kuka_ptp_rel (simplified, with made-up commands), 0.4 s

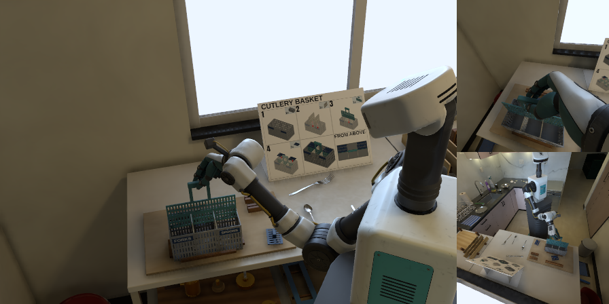R joints 28 -1 104 -12 -81 64, 601 -244 264, 50 38 -78, 59 -81 -1, 9, tips 15 32 124, 24 56 126, 6 57 125, -10 43 56, -22 42 51. Torso joints 458. Base. Camera -45 681 1129, 42 -72 -56, -89 -46 -7

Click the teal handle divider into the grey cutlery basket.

PTP_REL {A1 -4.59, A2 0.12, A3 -2.89, A4 -0.19, A5 7.32, A6 1.52}
GRIP(0.0)
SET_thumb({thumb_x 1.8, thumb_y 17.3, thumb_z -10.2})
SET_index({index_x -2.3, index_y -9.2, index_z -4.1})
SET_middle({middle_x -0.8, middle_y -9.0, middle_z -5.2})
